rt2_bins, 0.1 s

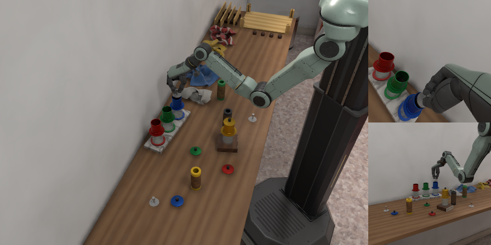R 451 -538 1051, 2 -2 -100, 75 -66 3, 4, tips 20 42 149, 31 64 151, 9 65 150, -13 49 71. Base. Camera 1110 680 2180, -35 -62 -70, -85 52 -3

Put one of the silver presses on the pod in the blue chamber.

0 129 128 124 128 128 128 254 128 128 128 128 128 128 128 128 128 128 128 128 128 128 128
